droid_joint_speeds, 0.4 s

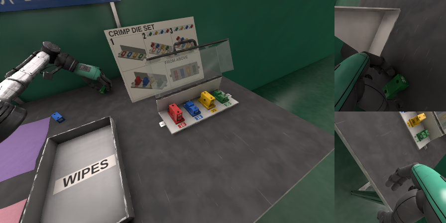R joints 84 104 -48 121 115 -82 -40, 400 -382 115, -5 -27 -96, 50 83 -25, 47, tips 15 16 124, 24 78 126, 6 78 125, -10 40 66, -22 39 59. L joints 98 53 -61 36 108 -89 -101, 647 481 23, 24 6 -97, -20 98 1, 48, tips 15 -16 124, 23 -78 125, 6 -78 125, -10 -40 66, -22 -39 59. Torso joints 112. Base. Head 12 28. Camera 225 19 340, 67 18 -71, 20 -98 -6

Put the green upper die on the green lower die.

[0.00, 0.00, 0.00, 0.00, 0.00, 0.00, 0.00, 0.51, 0.000, 0.000, 0.000, 0.000, 0.000, 0.000, 0.000, 0.000, 0.000, 0.000, 0.000, 0.000, 0.000, 0.000, 0.000, -0.01, -0.02, 0.00, -0.03, 0.00, 0.01, -0.02, 0.50, 0.000, 0.000, 0.000, 0.000, 0.000, 0.000, 0.000, 0.000, 0.000, 0.000, 0.000, 0.000, 0.000, 0.000, 0.000, 0.000, 0.000, 0.000, 0.000, 0.00, 0.00]
